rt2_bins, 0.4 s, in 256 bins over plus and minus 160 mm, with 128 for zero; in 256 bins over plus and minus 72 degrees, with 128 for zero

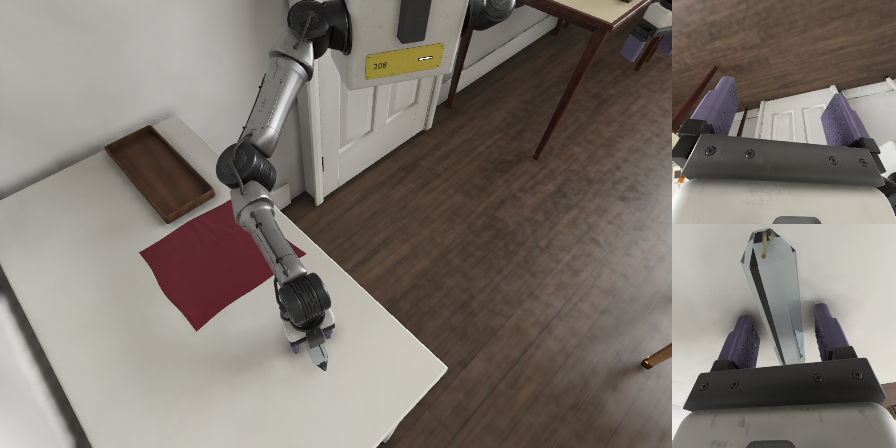R 637 -395 15, 0 0 -100, -17 98 0, 62. L 287 533 313, 0 0 -100, 0 -100 0, 94. Base. Camera 980 -432 860, -58 16 -80, 27 96 0

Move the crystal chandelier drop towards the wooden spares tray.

0 127 128 128 128 128 128 217 128 128 128 128 128 128 0 128 128 128
